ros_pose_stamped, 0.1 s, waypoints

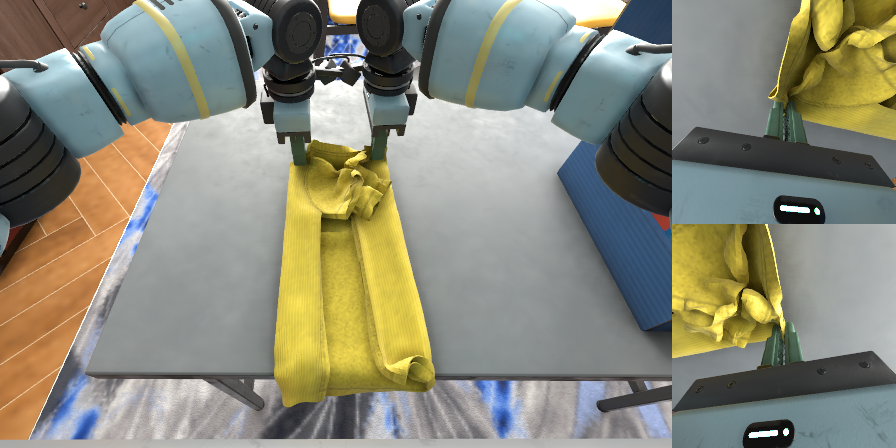R 647 -72 31, 0 0 -100, 100 7 0, 5. L 634 61 31, 0 0 -100, -100 -6 0, 4. Base. Head 0 54. Camera 218 0 414, 58 0 -81, 0 -100 0
right_pose: {position: {x: 0.6475, y: -0.0718, z: 0.0313}, orientation: {x: -0.682, y: -0.732, z: 0.003, w: 0.000}}
right_gripper: {position: 0.0046}
left_pose: {position: {x: 0.6345, y: 0.0609, z: 0.0307}, orientation: {x: -0.729, y: 0.685, z: -0.001, w: 0.000}}
left_gripper: {position: 0.0045}
base: {forward: 0.0000, left: 0.0000, turn_left: 0.000}
head: {pan: -0.001, tilt: 0.950}

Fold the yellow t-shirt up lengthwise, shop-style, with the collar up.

right_pose: {position: {x: 0.6434, y: -0.0729, z: 0.0472}, orientation: {x: -0.682, y: -0.732, z: 0.003, w: 0.000}}
right_gripper: {position: 0.0026}
left_pose: {position: {x: 0.6313, y: 0.0608, z: 0.0456}, orientation: {x: -0.732, y: 0.681, z: -0.002, w: 0.001}}
left_gripper: {position: 0.0024}
base: {forward: 0.0004, left: 0.0000, turn_left: 0.000}
head: {pan: -0.001, tilt: 0.948}
